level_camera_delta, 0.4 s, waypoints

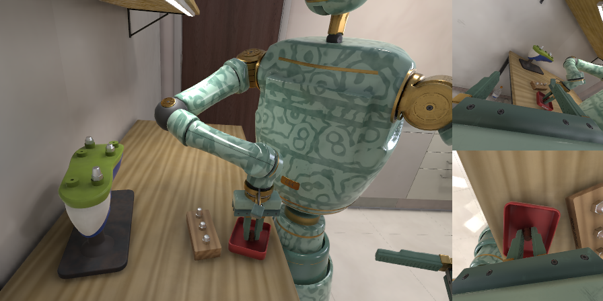R 105 470 527, 0 100 -1, -100 0 -10, 17. L 236 296 223, -94 15 32, 24 -40 88, 110. Base. Camera 497, 3 41 91, 100 -8 0

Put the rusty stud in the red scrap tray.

R500501500499499500515 L499500500 B500500500
